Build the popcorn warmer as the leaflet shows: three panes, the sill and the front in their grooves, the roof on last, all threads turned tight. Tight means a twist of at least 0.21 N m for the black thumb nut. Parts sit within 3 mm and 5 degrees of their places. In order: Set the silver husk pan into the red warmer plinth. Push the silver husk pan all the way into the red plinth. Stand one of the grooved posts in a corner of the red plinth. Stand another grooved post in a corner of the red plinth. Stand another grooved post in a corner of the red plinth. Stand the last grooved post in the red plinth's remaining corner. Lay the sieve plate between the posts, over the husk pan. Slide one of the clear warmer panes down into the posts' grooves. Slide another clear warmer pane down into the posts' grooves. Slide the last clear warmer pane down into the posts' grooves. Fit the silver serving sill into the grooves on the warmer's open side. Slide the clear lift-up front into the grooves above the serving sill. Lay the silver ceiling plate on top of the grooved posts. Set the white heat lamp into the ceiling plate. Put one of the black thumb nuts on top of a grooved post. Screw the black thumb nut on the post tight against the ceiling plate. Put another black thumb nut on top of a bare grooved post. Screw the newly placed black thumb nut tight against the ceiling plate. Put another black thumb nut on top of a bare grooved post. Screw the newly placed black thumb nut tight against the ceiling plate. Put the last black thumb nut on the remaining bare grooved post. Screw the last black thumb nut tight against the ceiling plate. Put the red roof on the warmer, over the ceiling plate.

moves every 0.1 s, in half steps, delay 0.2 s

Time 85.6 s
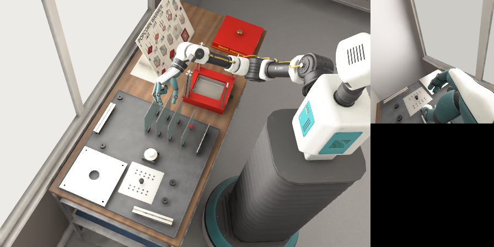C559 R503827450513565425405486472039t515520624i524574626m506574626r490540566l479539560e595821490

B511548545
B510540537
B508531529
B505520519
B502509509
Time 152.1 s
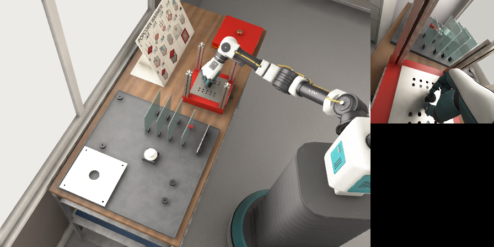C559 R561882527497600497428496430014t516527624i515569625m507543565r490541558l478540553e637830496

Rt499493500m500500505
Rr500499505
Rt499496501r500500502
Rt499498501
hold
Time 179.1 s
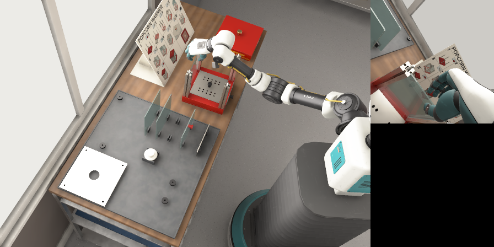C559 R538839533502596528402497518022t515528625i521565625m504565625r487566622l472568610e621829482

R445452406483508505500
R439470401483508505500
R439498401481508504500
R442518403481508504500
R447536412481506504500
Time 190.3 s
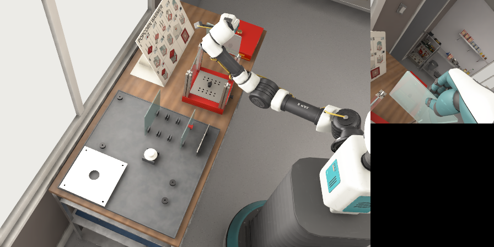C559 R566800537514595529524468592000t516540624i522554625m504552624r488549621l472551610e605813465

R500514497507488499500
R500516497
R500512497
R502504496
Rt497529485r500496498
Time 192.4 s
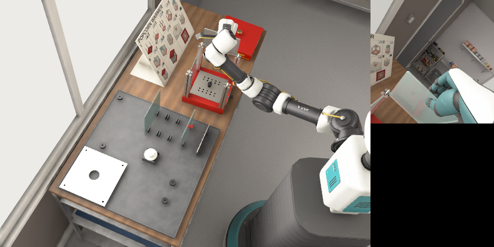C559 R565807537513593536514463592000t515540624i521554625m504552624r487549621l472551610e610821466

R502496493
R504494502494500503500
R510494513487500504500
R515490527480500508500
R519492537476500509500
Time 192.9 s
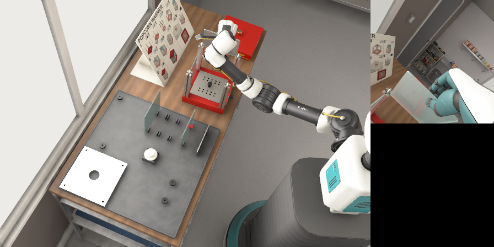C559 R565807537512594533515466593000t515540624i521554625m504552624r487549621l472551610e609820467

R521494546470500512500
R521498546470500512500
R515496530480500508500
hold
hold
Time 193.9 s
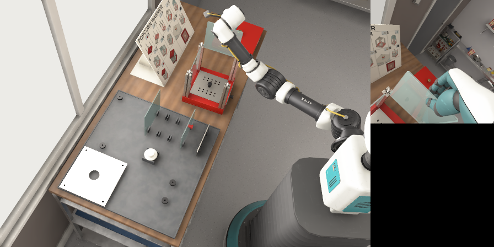C559 R569807548503600508517491598000t515540624i521554626m504552624r487549621l472551610e611808474

R503528497
R503548497
R504564499499500501500
R503578497
R503582497
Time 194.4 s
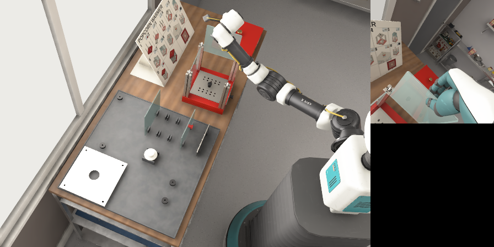C559 R569816548503600508517491598000t515540624i521554626m504552624r487549621l472551610e616816476

R503586497
R503584497
R503574497
R503560497
R503540497
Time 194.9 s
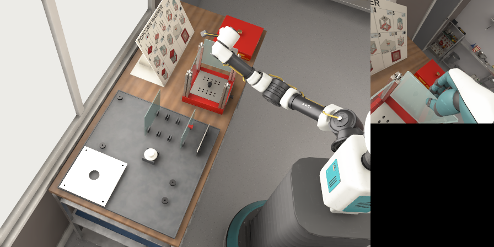C559 R569839548502600508517492598000t515540624i521554626m504552624r487549621l472551610e624827476

R503520497
R503506497
hold
hold
hold
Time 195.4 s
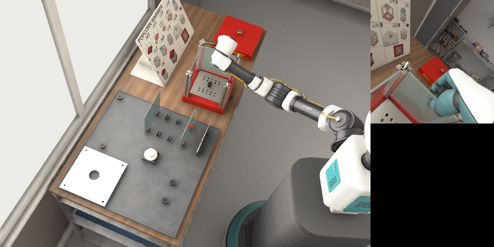C559 R569847548502600508517492598000t515540624i521554626m504552624r487549621l472551610e626830476

Rt498515494i499490496m500496498r501498499
Rt501500500i500499500m500499500r500499500
Rt500498500i500502500m500502500r500502500l500502500
Rt500496500i500504500m500505500r500504500l500505500
Rt499491499i500512500m500508500r499512500l500515500
Rt499490500i500511500m500510501r500509500l500513500
Rt500494501i500506500r500509500l500508500
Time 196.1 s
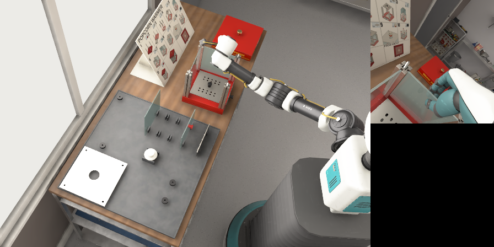C559 R569848548502600508517492598005t515537624i520557626m504555624r487552621l472554610e626830476

Rt500498501r501506500l501504499
Ri500498499
hold
Rl500501500
hold
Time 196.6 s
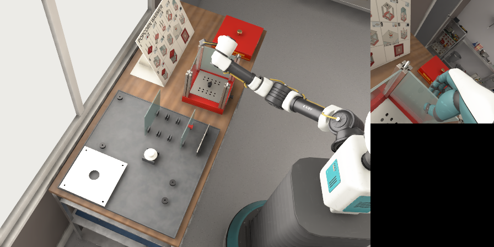C559 R569848548502600508517492598020t515529625i520564625m504564625r488564621l473566609e626830476

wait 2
R502488496
R502476496
R497460491501498501500
R489446483500492500500
R474440464499484499500t500499500i501501501m500501500r500501501l500501500
R456440445497474500500
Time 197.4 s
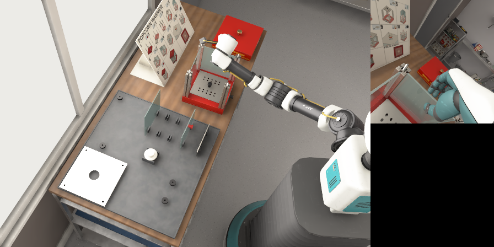C559 R568842547502600508515492598020t515529625i520564625m504564625r488564621l473567609e624828476

R441446429496466498500m500501500
R432452416496460498500
R425462409493456498500
R421470404493452498500
R419480403494450500500
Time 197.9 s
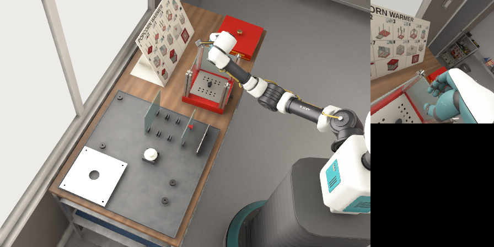C559 R554829530501600505487495599022t515528625i521565626m504565625r488565622l473568609e613826467

R418490401494452500500
R419498403493452498500
R418508401493452498500
R419520403494452500500
R422528406494454500500
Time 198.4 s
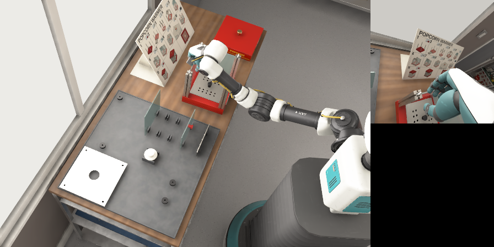C559 R532827505502600500446501584022t515528625i521565626m504565625r488565622l473568609e602824453

R429532416494458500500
R439532426494464500500
R452528441496472501500
R470516460499480501500
R484508477499488501500
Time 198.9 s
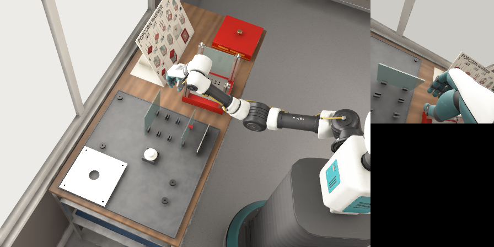C559 R513835484504600496419506558022t515528625i521565626m504565625r488565622l473568609e595822442

hold
R502498496
hold
hold
B501500499
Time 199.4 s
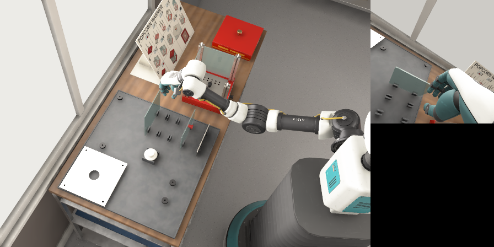C559 R509838480504600495415506552022t515528625i521565626m504565625r488565622l473568609e595822441

B506498490
B516495476
B526493462
B531491454
B531491454
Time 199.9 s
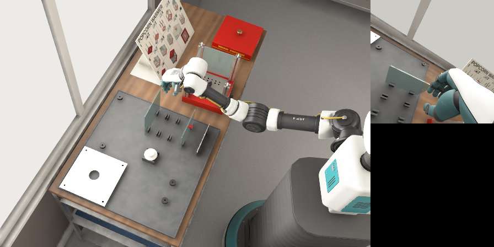C559 R511837488503600495417505556022t515528625i521565626m504565625r488565622l473568609e593821448

B525492463
B514496478
hold
hold
hold
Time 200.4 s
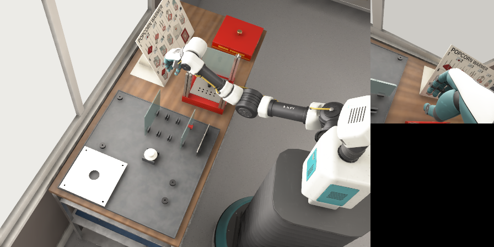C559 R514839514503600494425506566022t515528625i521565626m504565625r488565622l473568609e593822460

hold
hold
hold
hold
hold
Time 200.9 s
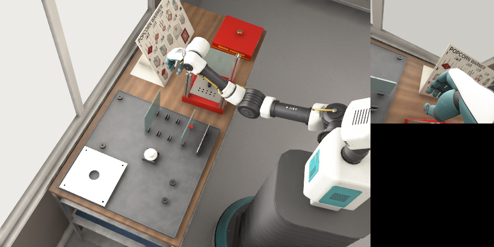C559 R515838512503600495425506566022t515528625i521565626m504565625r488565622l473568609e592821459

hold
hold
R496498490501496501500
R488500478501492501500
R477502461503486503500
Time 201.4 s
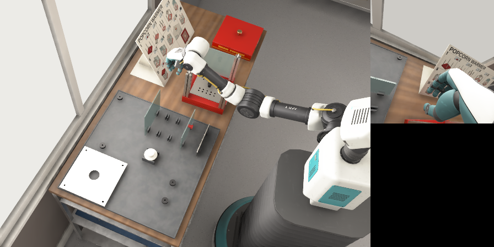C559 R515838512503600495425506566022t515528625i521565626m504565625r488565622l473568609e592822459

R468504445504480504500
R458508429504472504500
R450510418504466507500
R446510414504464507500
R447512415504466507500
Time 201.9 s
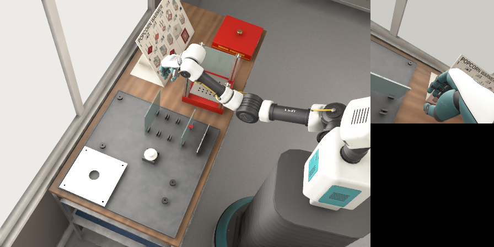C559 R506840500501600498414502551022t515528625i521565626m504565625r488565622l473568609e590824451

R454508425504470507500
R462506437504474507500
R473502457504482504500
R484502471503490503500
R493500484500494503500
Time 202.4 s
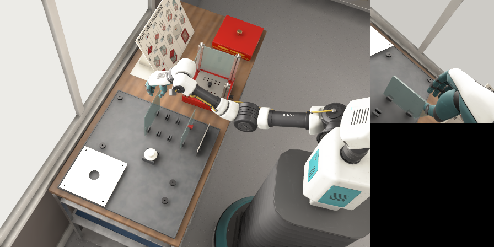C559 R493843481495600501403495525022t515528625i521565626m504565625r488565622l473568609e586823443

hold
R501496499500500500500
hold
hold
R503502497
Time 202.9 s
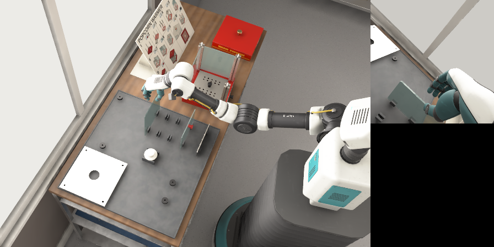C559 R492844479494600502403494522022t515528625i521565626m504565625r488565622l473568609e586823442

R503510497
R503524497
R503532497
R504538499
R501536499
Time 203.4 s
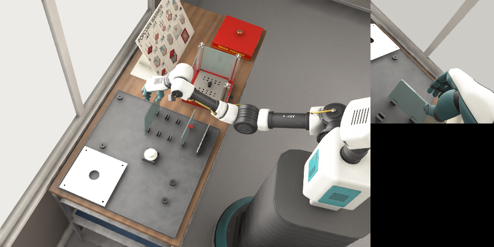C559 R492848479494600502403494522022t515528625i521565626m504565625r488565622l473568609e587826442

R503528497500502500500
R503516497
R503506497
hold
hold
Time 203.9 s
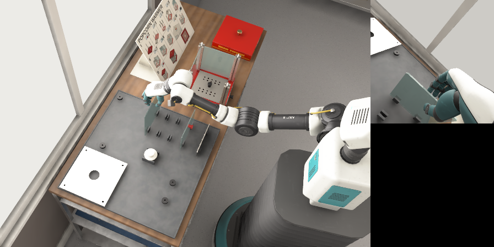C559 R492856479494600501403494523022t515528625i521565626m504565625r488565622l473568609e589828442

Rt500506500i500494500m500495500r500494500l500496500
hold
Rt500506500i500493500m500495500r500494499l500495500
Rt500506500i500493500m500495500r500494499l500496500
Rt500505500i500493500m500495500r500494500l500496500
Rt500506500i499493500m500495500l500496500
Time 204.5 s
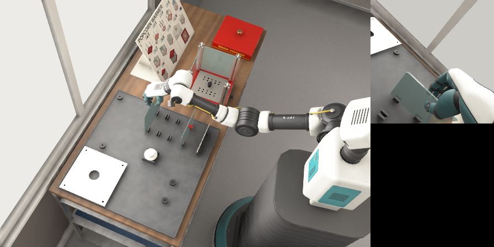C559 R492856479494600501403494523010t515534625i521559626m504560625r488559622l473563609e589828442

Rt500502500i499497499m500495500r500495500l500496500
R503488497t500501499m500495500l500496500
R503476497t501514495i499490496m500498498r500494500l500491500
R501456499t503527489i499484494m500496497
R501444499t504535483i499480491m501494495
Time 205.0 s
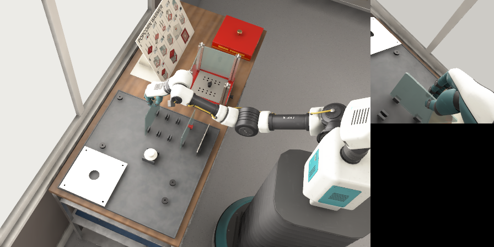C559 R492855479494600501403494523002t515537625i521554626m504552626r488552622l472557609e588828442

R502448496t504533484r501495497
R502464496i499479490r501493497
R502482496m500494497r501494497
Rt503531484i500478490r501496498
R501494499
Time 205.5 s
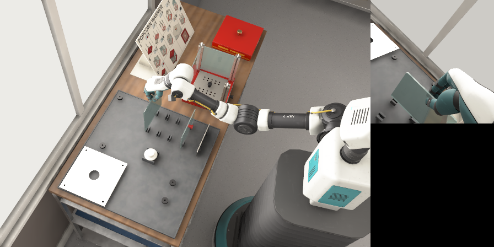C559 R492845479494600501403494523000t516540624i519554626m505552624r487548621l472550609e586824442

hold
R503494497
R506490497500502500500
R507480499501506501500
R510464502504516502500
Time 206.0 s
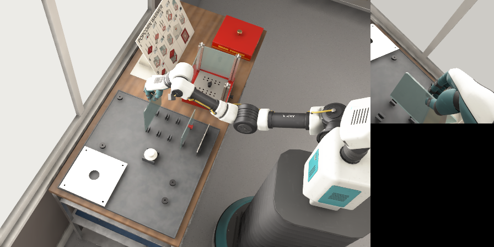C559 R492845479494600501403494523000t516540624i522554626m504552624r488548622l472550609e586824442

R517446506506526500500
R522424509508534500500
R527408511511542500500
R529402511511546500500t501531484m500495498
R531398512511548500500
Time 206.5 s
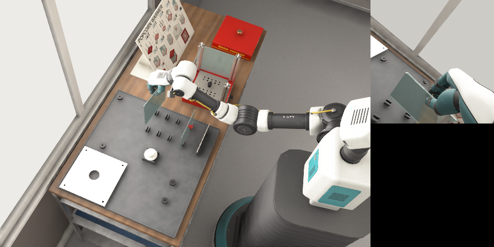C559 R496832481494600507410492542000t516540624i522554626m504552624r488549622l472550609e584821439

R531398512511548500500
R529398514511548500500
R528404512511546500500
R525416509510540499500
R520436506507530499500
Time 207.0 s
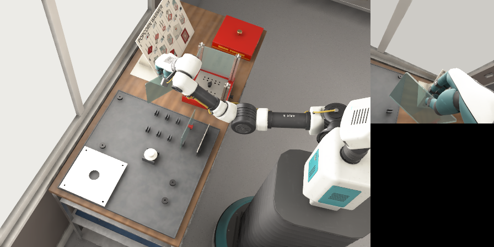C559 R503807486499598518436485575000t516540624i522554626m504552624r488549622l472550609e579807435

R513454505506520500500
R507474502504510499500
R504486499
hold
hold
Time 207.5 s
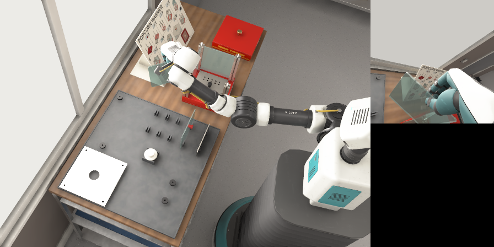C559 R507795488504597523452481586000t516540624i522554626m504552624r488549622l472550609e578798434

Rt500530485m501496498r501494497
B499501499
B493505489
B482512472
R509492492501502501500 B472520456
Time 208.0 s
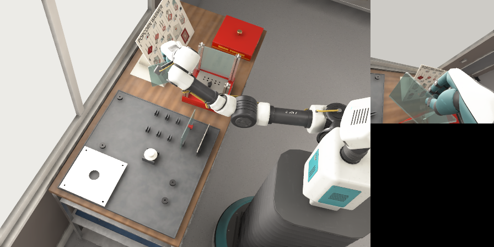C559 R507795488504597523453481586000t516540624i522554626m504552624r487549622l472550609e579798434

B467523450
B469521453
R500496497 B478515467
B491507486
hold
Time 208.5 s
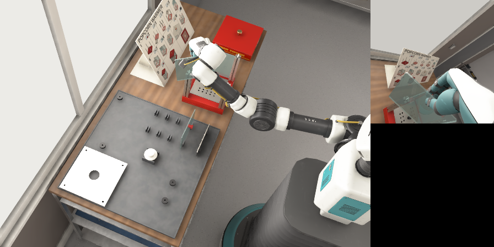C559 R540793494507597523468480593000t516540624i522554626m504552624r487549622l472550609e601798431

hold
hold
hold
hold
R505492490
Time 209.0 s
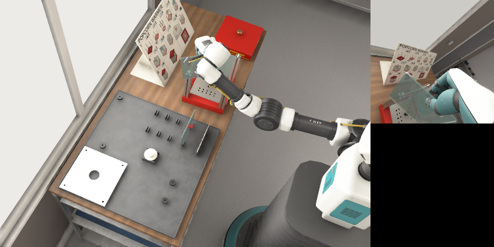C559 R539796498508597522469482593000t516540624i522554626m504552624r487549622l472550609e601798431

hold
Rt499530485r502493496
hold
hold
R506494495501502501500r501494497
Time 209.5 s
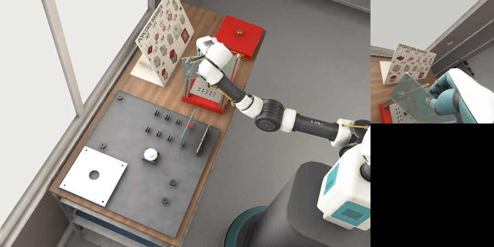C559 R540795496508597522469481593000t516540624i522554626m504552624r488549622l472550609e601798431

R507496493504506502500
R513496490507514504500
R519494491510522507500
R526496489514528509500
R530498488517534509500
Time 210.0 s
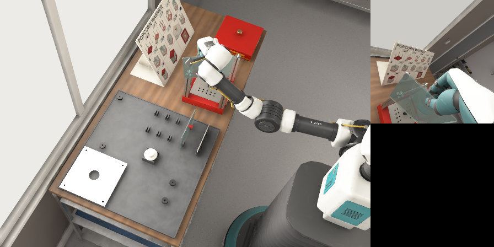C559 R542795496507597525476477594000t516540624i522554626m504552624r488549622l472550609e601801430

R529500487515534510500
R524502488514530509500i497478490m500497499
R519508491511520506500
R511510495507512504500
R506510497
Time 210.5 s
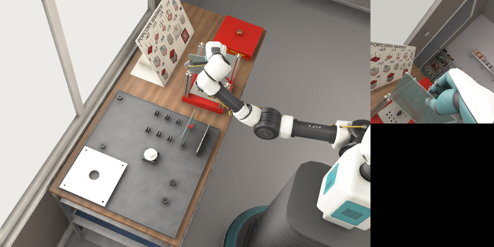C559 R548796494507593535504464593000t516540624i522554626m504552625r488549622l472550609e601808426

R503506497
R502502496501502499500
hold
R502494496500500500500
hold
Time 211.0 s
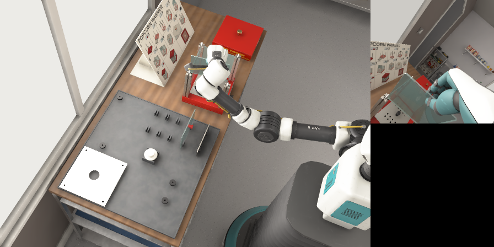C559 R549798494508592537509462592000t516540624i523554626m504553625r488549622l472550609e601810426

hold
hold
hold
R504500502500504500500
R504504507500510500500
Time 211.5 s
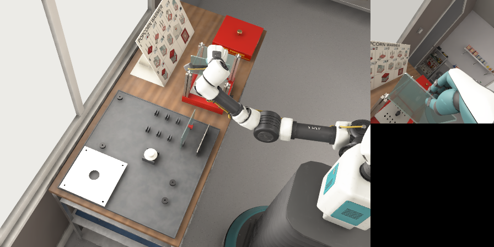C559 R549798494508593537508462592000t516540624i523554626m504553625r488549622l472550609e601810426

R505510509501512501500
R504516507501510501500
R503520503
R501516499
R502508496
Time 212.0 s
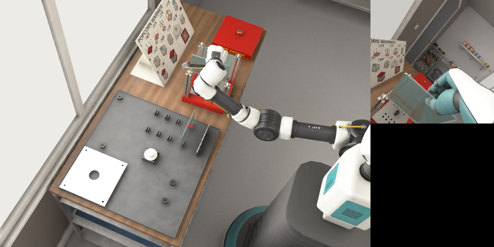C559 R550802496510593536516462591000t516540624i523554626m504553625r488549622l472550609e602810427

Rt498530485r501492496
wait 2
R502494496
hold
R502494493500502500500
hold
R502496496
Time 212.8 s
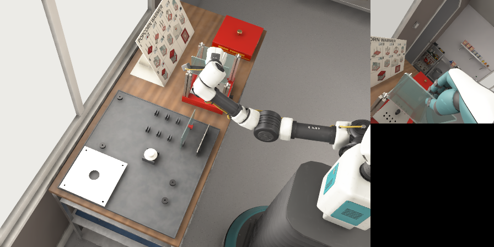C559 R550804496510593536516462591000t516540624i523554626m504553625r488549622l472550609e602811427

R503500497
R503502497
R502502496
R500500494
R499498493
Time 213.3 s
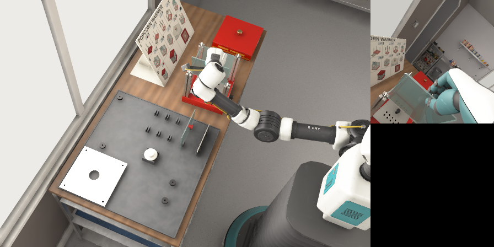C559 R550805496510593536516463591000t516540624i523554626m504553625r488549622l472550609e602812427

R499496490i496477489m500497499r501492495
R500496492
R504496502496500501500
R508494512490500504500
R512492524483500508500
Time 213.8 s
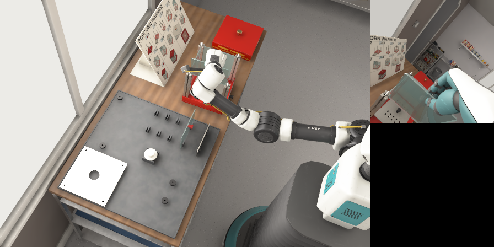C559 R550805495510593536516463591000t515540624i522554626m504552625r487549621l472550609e602812426

R516494534479500509500
R519498543473500509500
R519504543473500509500
R512508527481500507500
hold
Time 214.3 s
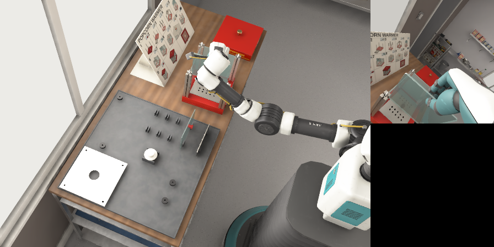C559 R553804503503598518519481596000t515540624i522554626m504552625r487549621l472550609e604805436

R500510497
hold
hold
R500504497
R500498497
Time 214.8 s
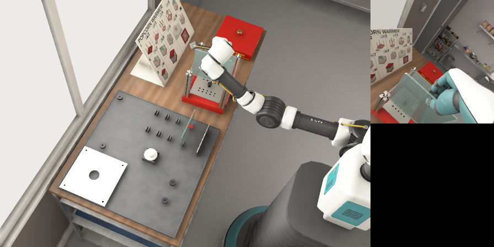C559 R554804505500599513519487597000t515540624i522554626m504552625r487549621l472550609e604803438

R499490496
R498484489504500499500
R494484476514500495500
R491490464521500491500
R487498457526500489500
